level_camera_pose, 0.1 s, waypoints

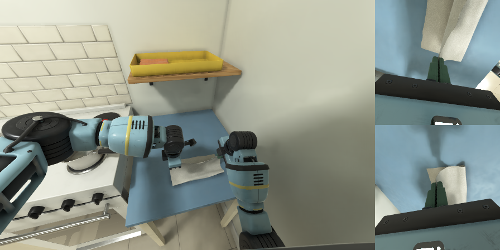R 159 515 375, -16 92 37, 22 40 -89, 2. L -67 512 331, -9 98 18, 22 19 -96, 2. Base. Head -3 40. Camera 1401, 0 64 76, 100 0 0
R540629344484592537522540411002 L483628333491598518522519404002 B500500500 E500500

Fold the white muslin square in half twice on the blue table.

R539631346485594532522535409000 L483630335491598520521522405000
